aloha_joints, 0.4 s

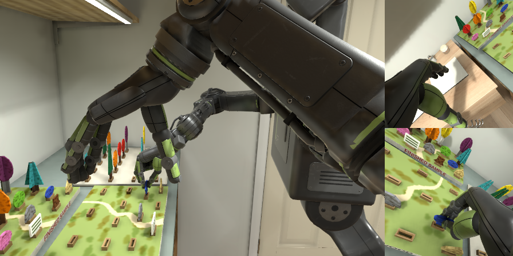R joints 81 41 -96 123 32 -74 89, 472 -88 907, 13 8 -99, 99 7 14, 0, tips 14 39 123, 25 50 125, 6 52 125, -10 43 56, -22 42 51. L joints 113 89 -75 126 -89 92 -143, 358 360 1140, 0 0 -100, -100 0 0, 96, tips 15 12 123, 21 -106 124, 4 -106 125, -13 -107 122, -28 -104 102. Torso joints 409. Base. Camera 239 682 1282, 12 -96 -24, -99 -13 2
[1.979, 1.547, -1.302, 2.200, -1.557, 1.601, -2.489, 1.00, 0.015, 0.012, 0.123, 0.021, -0.106, 0.124, 0.004, -0.106, 0.125, -0.013, -0.107, 0.122, -0.028, -0.104, 0.102, 1.408, 0.715, -1.683, 2.145, 0.561, -1.298, 1.556, 0.00, 0.014, 0.039, 0.123, 0.025, 0.050, 0.125, 0.006, 0.052, 0.125, -0.010, 0.043, 0.056, -0.022, 0.042, 0.051, 0.409, 0.000, 0.000, 0.000]

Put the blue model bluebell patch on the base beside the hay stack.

[1.980, 1.546, -1.301, 2.199, -1.557, 1.602, -2.490, 1.00, 0.015, 0.012, 0.123, 0.021, -0.106, 0.124, 0.004, -0.106, 0.125, -0.013, -0.107, 0.122, -0.028, -0.104, 0.102, 1.391, 0.708, -1.700, 2.134, 0.532, -1.286, 1.568, 0.00, 0.021, 0.076, 0.101, 0.017, 0.029, 0.114, 0.004, 0.034, 0.113, -0.010, 0.043, 0.056, -0.021, 0.042, 0.051, 0.408, 0.000, 0.000, 0.000]
